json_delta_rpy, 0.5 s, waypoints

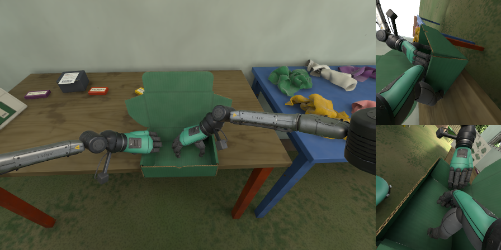R 504 -23 797, 1 1 -100, 4 100 1, 69, tips 15 3 124, 21 87 125, 4 87 125, -12 90 121, -28 92 108. L 528 133 810, 58 -3 -81, 2 100 -3, 21, tips 15 -37 123, 21 -74 125, 4 -71 124, -12 -72 121, -27 -76 109. Base. Head -2 40. Camera 121 -2 1336, 71 -3 -71, -3 -100 0

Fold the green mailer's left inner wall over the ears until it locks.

{"right": {"position": {"x": -1.7, "y": -1.9, "z": -10.7}, "rotation": {"roll": -0.4, "pitch": 0.4, "yaw": 0.1}, "grip": 0.70, "thumb": {"thumb_x": -0.1, "thumb_y": 2.7, "thumb_z": 0.3}, "index": {"index_x": -0.2, "index_y": 0.9, "index_z": 0.5}, "middle": {"middle_x": -0.2, "middle_y": 1.0, "middle_z": 0.5}, "ring": {"ring_x": 0.0, "ring_y": 0.1, "ring_z": -0.2}, "little": {"little_x": -0.1, "little_y": 0.8, "little_z": 0.3}}, "left": {"position": {"x": 0.7, "y": -3.3, "z": 0.8}, "rotation": {"roll": -0.2, "pitch": 0.1, "yaw": -0.2}, "grip": 0.05, "thumb": {"thumb_x": 3.1, "thumb_y": -26.5, "thumb_z": -12.0}, "index": {"index_x": -0.1, "index_y": 10.9, "index_z": -2.0}, "middle": {"middle_x": 0.1, "middle_y": 8.3, "middle_z": -2.2}, "ring": {"ring_x": -0.6, "ring_y": 0.3, "ring_z": 0.0}, "little": {"little_x": 0.1, "little_y": 3.3, "little_z": 0.0}}, "base": {"forward": -0.1, "left": 0.0, "turn_left": 0.0}}
